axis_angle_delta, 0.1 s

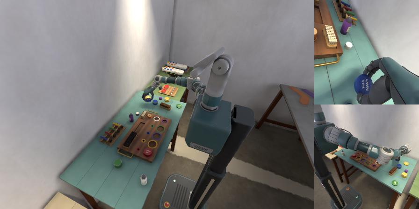R 566 -448 872, 0 0 -100, 77 64 0, 47, tips 15 14 124, 24 76 125, 6 77 126, -10 43 56, -22 42 51. Base. Camera 84 564 1754, 28 -71 -64, -92 -39 3

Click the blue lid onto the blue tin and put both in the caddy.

position: -2.3 -4.2 0.1; rotation: -0.19 -0.98 0.04 0.5; gripper: 3.3; thumb: 0.2 2.8 -0.6; index: -0.1 -1.2 -0.2; middle: 0.0 -1.4 -0.4; ring: -0.1 0.0 0.0; little: 0.0 0.0 0.0
base: 0.0 0.0 0.0
